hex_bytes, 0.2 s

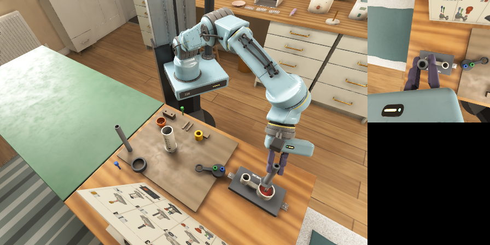R 195 488 230, -18 75 -64, -96 1 28, 16. Camera 701, -6 77 63, 100 8 0

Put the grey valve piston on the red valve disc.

73E75D85B8138007E5FE0
